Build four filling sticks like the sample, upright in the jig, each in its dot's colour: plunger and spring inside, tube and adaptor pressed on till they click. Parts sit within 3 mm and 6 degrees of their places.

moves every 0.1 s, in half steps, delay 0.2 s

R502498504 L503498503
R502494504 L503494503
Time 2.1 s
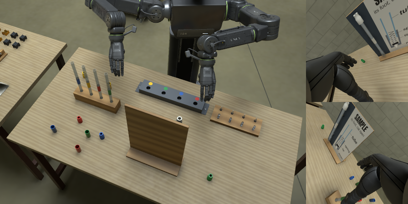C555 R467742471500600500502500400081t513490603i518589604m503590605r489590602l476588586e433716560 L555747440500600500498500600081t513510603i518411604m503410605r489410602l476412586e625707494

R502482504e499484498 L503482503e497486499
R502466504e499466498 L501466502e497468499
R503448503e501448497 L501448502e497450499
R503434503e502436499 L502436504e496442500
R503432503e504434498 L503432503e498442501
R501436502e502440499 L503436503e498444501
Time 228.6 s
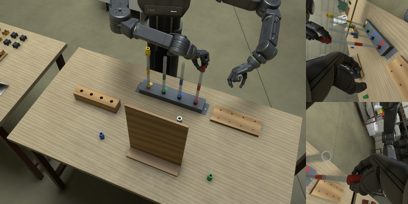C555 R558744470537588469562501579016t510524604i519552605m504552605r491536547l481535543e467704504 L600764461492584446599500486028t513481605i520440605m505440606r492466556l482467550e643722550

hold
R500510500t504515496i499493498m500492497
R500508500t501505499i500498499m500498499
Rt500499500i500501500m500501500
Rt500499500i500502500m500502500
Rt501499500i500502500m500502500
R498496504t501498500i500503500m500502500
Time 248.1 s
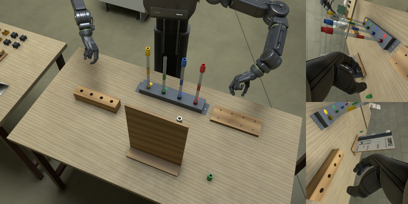C555 R425764501463584460575501434035t512515605i519563605m505563605r491534555l482533550e403716603 L600764445487584447597500477028t513481605i520440605m505440606r492466556l482467550e650722533

B528553450
B525547455
B521539463
B515528474
B508515486
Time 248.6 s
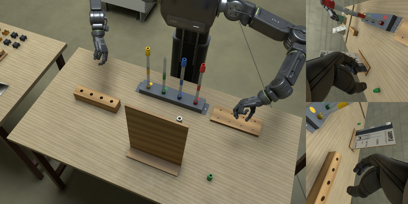C555 R436764500457584467562502422035t512515605i519563605m505563605r491534555l482533550e432716605 L598765414478584450592501460028t513481605i520440605m505440606r492466556l482467550e663722492

hold
hold
hold
hold
hold
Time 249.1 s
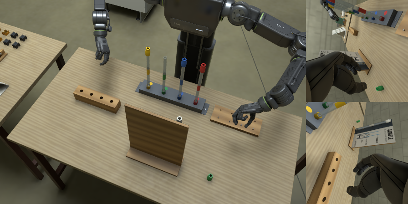C555 R437764500456584469559501420035t512515605i519563605m505563605r491534555l482533550e440716605 L596764409476584451590500457028t513481605i520440605m505440606r492466556l482467550e665722481

hold
hold
hold
hold
hold
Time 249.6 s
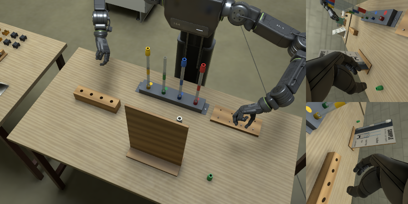C555 R437764500456584469559501420035t512515605i519563605m505563605r491534555l482533550e439716605 L596765408476584451590500457028t513481605i520440605m505440606r492466556l482467550e665722480

hold
L500502500500498500500
L491512489500486500500t500505500i500495500m500495500
L478524477500472500500t500506500i500493500m500493500
L463542458500462500500
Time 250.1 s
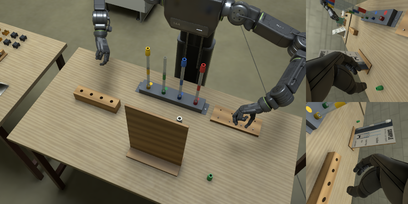C555 R437764500456584469559501420035t512515605i519563605m505563605r491534555l482533550e439716605 L596765408477584451591500458029t513481605i520440605m505440606r492466556l482467550e665722480

L448558442500458500500
L436572425499456501500
L428580416497454500500
L425584413497454500500
L424586412497454500500
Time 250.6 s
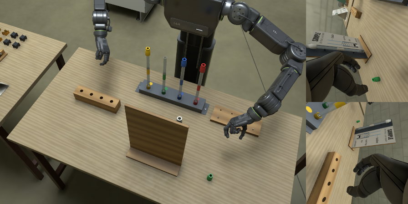C555 R437764500456584469559501420035t512515605i519563605m505563605r491534555l482533550e439716605 L588776397490584447599501483041t513487605i520434605m505433606r492466556l482467550e658732475

L422586410497454500500
L424586412497454500500
L430588420499456499500
L442590433499456499500
L460582455497462497500
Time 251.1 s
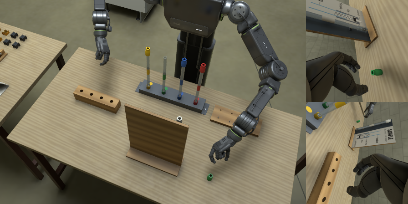C555 R437764500456584469559501420035t512515605i519563605m505563605r491534555l482533550e439716605 L575792380506585447599501512041t513487605i520434605m505433606r492466556l482467550e637747465

L475570474496468499500
L490546491
L496524499497490500500
hold
hold
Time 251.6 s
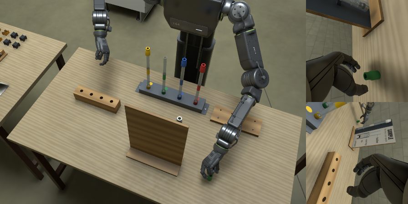C555 R437764500456584469559501420035t512515605i519563605m505563605r491534555l482533550e440716605 L566808371520584450593500537041t513487605i520434605m505433606r492466556l482467550e619754461

hold
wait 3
L506498500
hold
hold
hold
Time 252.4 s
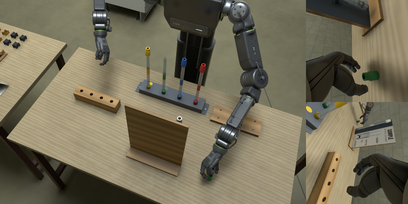C555 R437764500456584469559501420035t512515605i519563605m505563605r491534555l482533550e440716605 L566809370520584449593500537041t513487605i520434605m505433606r492466556l482467550e618755461

hold
L500518503t500495500i500503500m500503500
L500536503t500493500i500505500m500506500
L500550503t500493500i500505500
L500548503t500494500i500505500m500506500
L501534501t499495500i500505500m500506500
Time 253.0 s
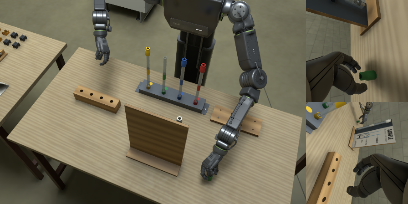C555 R437764500456584469559501420035t512515605i519563605m505563605r491534555l482533550e440716605 L567812370520584449593500537033t513482605i520437606m505437606r492466556l482467550e617755461

Lt499495500i500506500m500506500
Lt500495500i500506500m500506500
Lt500494500i500506500m500506500
Lt500498499i500502499m500501499
Lt501493498i500503499m500502498r500500499l501500499
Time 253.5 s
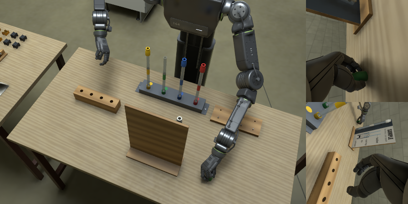C555 R437764500456584469559501420035t512515605i519563605m505563605r491534555l482533550e440716605 L566818370520584449593500537019t512477605i520444606m505445606r492466556l482467550e613757462

Lt501488496i499504498m500504497r500500497l501500498
L502496504
L500480506500506500500t501490497i499505499l501500498
L501460511500514503500i499506499r500500498l500500498
L495432523497526506500m500505499r500500498
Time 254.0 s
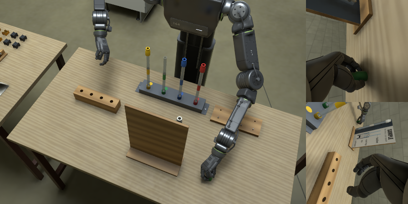C555 R437764500456584469559501420035t512515605i519563605m505563605r491534555l482533550e439716605 L566818371520584449593500537017t512475604i520444605m505446605r492466553l482467548e613757462

L489414542496536507500
L482400562496542507500r500500498l500500498
L477394579498546509500
L472394591498546509500e580462513
L468396595496548510500r500500498l500499498
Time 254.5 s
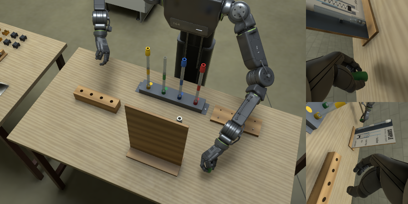C555 R437764500456584469559501420035t512515605i519563605m505563605r491534555l482533550e440716605 L564805376509583445598503521017t512475604i520444606m505446605r492466551l482467546e625754463

L466400599498548509500
L465402601499548510500
L464404602498546509500
L462408604498546509500r500499499l500499499
L462410607498548509500
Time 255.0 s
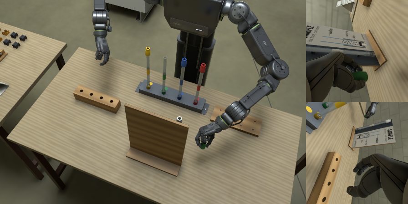C555 R437764500456584469559501420035t512515605i519563605m505563605r491534555l482533550e439716605 L556782396484581444598509485017t512475604i520444606m505446605r492466548l482466543e639746466

L461412608498548509500
L460414609498548511500
L460418609496548510500r499499499
L460420612498548509500
L460422612498548509500
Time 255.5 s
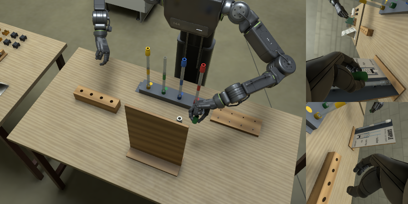C555 R437764500456584469559501420035t512515605i519563605m505563605r491534555l482533550e439716605 L548764418462578451588514454017t512475604i520444606m505446605r492465547l482465543e645741467

L459424614498546509500
L456426614498546509500
L456430617498546509500
L455434618498548509500e458502472
L453438620496548510500e449504470
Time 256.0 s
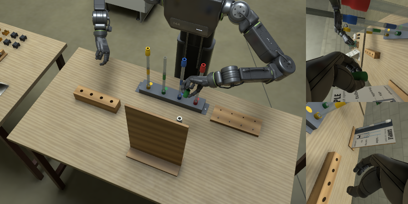C555 R437764500456584469559501420035t512515605i519563605m505563605r491534555l482533550e439716605 L538749441444575464568517429017t512475604i520444606m505446605r491465547l481465543e643740465

L453442623496548510500e440506467
L452448624498548509500e430510466
L452456624498548509500e419512467
L453470620498548509500e415516471
L457486612498546509500e417520478
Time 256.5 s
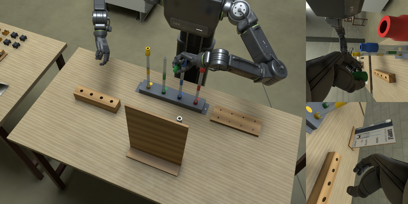C555 R437764500456584469559501420035t512515605i519563605m505563605r491534555l482533550e439716605 L528737466431570483540518410017t512475604i520444606m505446605r491465547l481465543e633741459

L467508586498540509500
L479524559499532507500
L490522532500520506500
L498514514
hold
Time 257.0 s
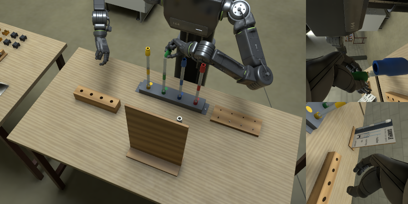C555 R437764500456584469559501420035t512515605i519563605m505563605r491534555l482533550e439716605 L520737485425566502513517402017t512475604i520444606m505446605r491465547l481465543e619745455

hold
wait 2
L504504501
L507508501
L507512501
L506512500
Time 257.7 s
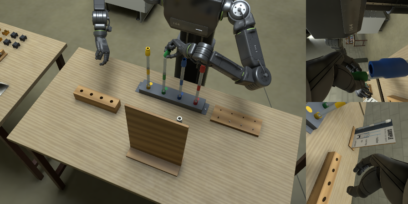C555 R437764500456584469559501420035t512515605i519563605m505563605r491534555l482533550e439716605 L520738486425566504510518402017t512475604i520444606m505446605r491465547l481465543e617746456

L503510500
L499506501
L494504503t502491498r500499500
L492502506
L492500506497500494500
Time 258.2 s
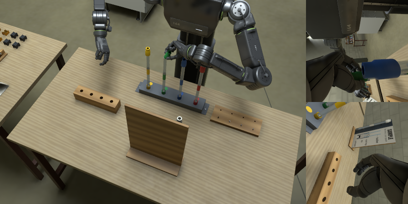C555 R437764500456584469559501420035t512515605i519563605m505563605r491534555l482533550e439716605 L520740486425566504510518402017t512475604i520444606m505446605r491465547l481465543e618748457

L492498506492500479500
L493498505487500467500e453448465
L493498505485500457500e450426457
L493498505484500455500e447410457
L494498503484500455500e449404461
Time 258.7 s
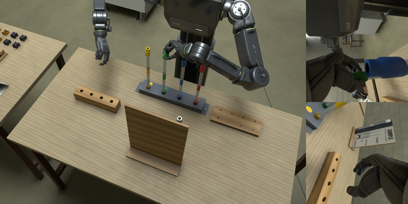C555 R437764500456584469559501420035t512515605i519563605m505563605r491534555l482533550e439716605 L518741486431572502511514402018t513476605i520445606m505446605r491464547l481465543e614744454

L497502503487500461500e456414471
L501506501
L504506501e494466492
L504506501
L504498501e500502500
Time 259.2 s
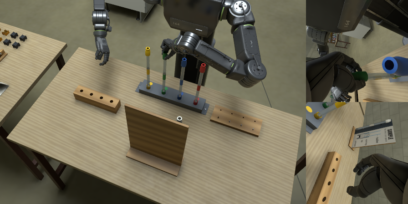C555 R437764500456584469559501420035t512515605i519563605m505563605r491534555l482533550e439716605 L517742487454589494513501401018t513476605i520445606m505446605r491464547l481465543e604728447

L501498501
hold
hold
hold
hold
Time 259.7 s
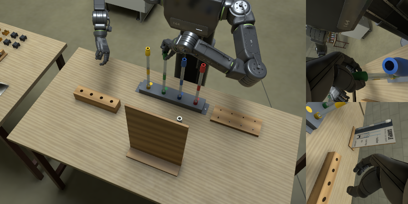C555 R437764500456584469559501420035t512515605i519563605m505563605r491534555l482533550e439716605 L517742487455589494513500401018t513476605i520445606m505446605r491464547l481465543e604727447

Lt501489497i499506498
L504500501499500504500t501483495i499509497m500507497r500500501l500500501
L506502503496500510500t502479493i499511497m500509496e520494499
L506506503496500510500i499511497
L506510503t502479493m500510496r500500499l501500500
L504514501499500504500e510498501
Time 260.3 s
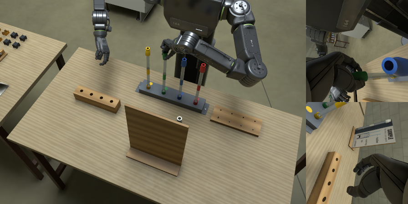C555 R437764500456584469559501420035t512515605i519563605m505563605r491534555l482533550e439716605 L517742487453588493513499401016t512475604i520445605m505447605r491464548l481465543e605727447

L503516500e510498501
L503518500
L503520500t505479493
hold
hold
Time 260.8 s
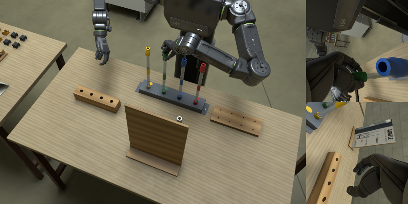C555 R437764500456584468559501420035t512515605i519563605m505563605r491534555l482533550e439715605 L518744487450586492513499401016t510475604i521446605m506447605r491464547l482465543e608726447

hold
L501508501t505483494i498508497m499508497
Lt502493498i499503499m500503499
Lt500501500i500499500m500499500
Li501498500
Lt501501500i501498500m500498500
L504496501t501501500i500498500m500498500
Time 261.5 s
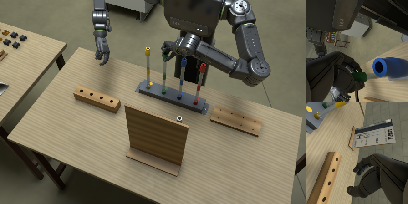C555 R437764500456584469559501420035t512515605i519563605m505563605r491534555l482533550e439715605 L518745487450586492513499401018t510477604i520446605m505446605r491464547l482465543e608726447

L503478503t501505500i500495500m500495500r500500501l500500501
L504456501500498500500t501508500i499492500m500492500r500501504l500502502
L513430495500488500500t501506500i499494500m500494500r500501503l501503503
L525412488500478500500t501503500r500502505l500501503
L551406471499466501500t501501500r500500503l500500503
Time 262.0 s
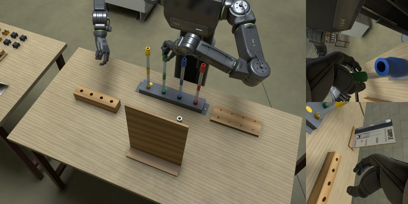C555 R437764500456584469559501420035t512515605i519563605m505563605r491534555l482533550e439715605 L518744487450586492513499401026t511480605i521441605m505442605r491464548l482465543e607725447

L574410457499458501500r500500503l500501502e588442510
L595424443499454501500r500500502l501501502e617452523
L606438437499452501500l501500502e629464536
L613456430499452501500r500500502e637478552
L616474427499450501500r500500501e641484569
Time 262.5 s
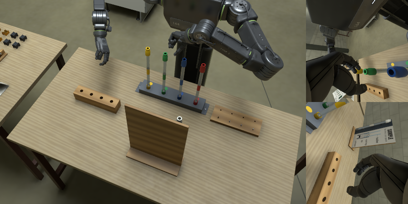C555 R437764500456584468560501420035t512515605i519563605m505563605r491534555l482533550e439716605 L528726480453586481536498407035t512485605i520437605m505437605r492466553l482468548e620715447

L617494425500450500500l500500501e638490583
L617508425500450500500e636494597
L616524427500452500500e624492610
L613536427499452501500
L610548430497452500500
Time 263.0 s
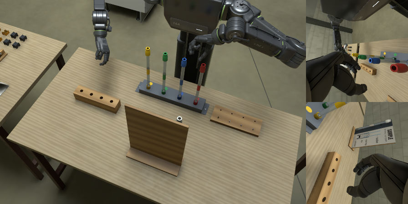C555 R437764500456584468559501420035t512515605i519563605m505563605r491534555l482533550e439716605 L551721464461585465565499424035t512485605i520437605m505437605r492466555l482467550e648711461

L609558431499450499500
L603568434499450499500
L599576436497450500500
L592584441497452500500
L589590443497452500500
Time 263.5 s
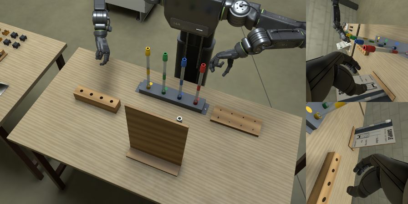C555 R437764500456584468559501420035t512515605i519563605m505563605r491534555l482533550e439716605 L573730449475585454587499451035t512485605i520437605m505437605r492466555l482467550e669708486

L584598447499452499500
L580600448499450499500
L573598453497450500500
L566592457497452500500
L554576468499460501500
